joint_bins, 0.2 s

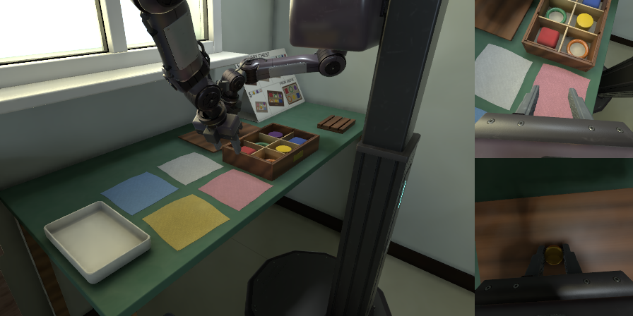R joints 18 19 -38 82 -38 -67 81, 506 -109 33, 29 -4 -96, -12 -99 0, 29. L joints 0 85 -51 130 -30 -9 32, 251 184 128, 9 -52 -85, -98 -18 0, 50. Torso joints 809. Base. Camera -225 786 482, 53 -72 -45, -81 -59 0

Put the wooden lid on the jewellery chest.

126 127 132 132 124 124 129 0 128 128 128 128 129 128 128 116 128 128 128 128
